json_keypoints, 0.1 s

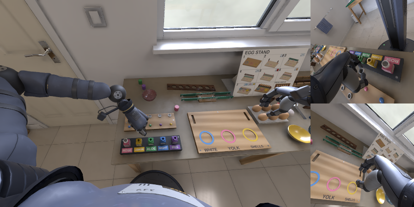R 439 -380 1033, 0 0 -100, 100 0 0, 29, tips 15 25 124, 23 69 125, 6 69 125, -10 40 66, -22 39 59. L 346 130 857, 0 0 -100, 48 88 0, 7, tips 18 -31 107, 19 -61 108, 7 -44 63, -10 -41 57, -22 -41 51. Base. Head 9 53. Camera 124 12 1396, 60 9 -79, 15 -99 0
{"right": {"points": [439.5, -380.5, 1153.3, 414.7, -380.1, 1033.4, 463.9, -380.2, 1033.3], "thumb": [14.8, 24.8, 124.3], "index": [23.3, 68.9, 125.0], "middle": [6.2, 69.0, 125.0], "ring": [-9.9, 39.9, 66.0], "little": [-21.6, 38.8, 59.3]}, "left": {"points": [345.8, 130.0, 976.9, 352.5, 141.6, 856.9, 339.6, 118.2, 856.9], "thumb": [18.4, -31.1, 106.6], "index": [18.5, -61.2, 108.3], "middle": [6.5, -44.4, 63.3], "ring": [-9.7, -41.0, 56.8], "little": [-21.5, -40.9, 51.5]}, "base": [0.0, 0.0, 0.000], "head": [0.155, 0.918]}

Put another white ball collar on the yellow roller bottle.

{"right": {"points": [439.5, -380.7, 1153.5, 414.8, -380.4, 1033.5, 463.9, -380.4, 1033.4], "thumb": [14.6, 24.8, 124.3], "index": [23.4, 68.7, 124.9], "middle": [6.2, 69.1, 124.9], "ring": [-9.9, 40.0, 65.6], "little": [-21.5, 38.8, 59.3]}, "left": {"points": [311.8, 121.5, 989.8, 317.3, 130.0, 869.8, 306.7, 113.0, 869.8], "thumb": [18.6, -37.1, 103.4], "index": [19.9, -52.3, 104.1], "middle": [6.6, -44.4, 63.4], "ring": [-10.5, -41.8, 56.1], "little": [-21.3, -41.4, 50.9]}, "base": [-0.1, 0.0, 0.000]}
